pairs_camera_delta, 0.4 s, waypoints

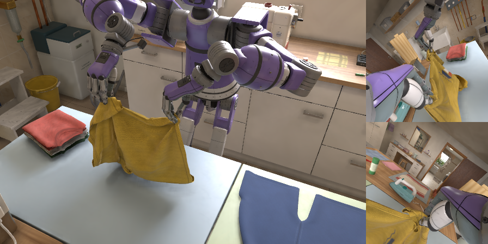R -236 -71 941, -9 89 44, -39 37 -84, 0, tips 20 38 125, 21 54 127, 5 49 125, -12 47 122. L -25 -22 909, -12 80 59, 99 3 16, 0, tips 14 -39 124, 22 -51 126, 2 -48 125, -12 -47 122. Base. Camera 850, 0 -79 -61

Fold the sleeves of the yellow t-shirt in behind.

R: position x=-7 y=-9 z=-20 rotation rx=-2.2 ry=-1.3 rz=+0.1 thumb thumb_x=+0 thumb_y=+39 thumb_z=-21 index index_x=-2 index_y=-26 index_z=-12 middle middle_x=+0 middle_y=-9 middle_z=-6 ring ring_x=+0 ring_y=+1 ring_z=+0 | L: position x=-9 y=-5 z=-27 rotation rx=-0.2 ry=+0.8 rz=+2.3 thumb thumb_x=+6 thumb_y=-37 thumb_z=-20 index index_x=-3 index_y=+25 index_z=-13 middle middle_x=+3 middle_y=+10 middle_z=-6 ring ring_x=+0 ring_y=+0 ring_z=+0 | base forward=+0 left=+0 turn_left=+0.0
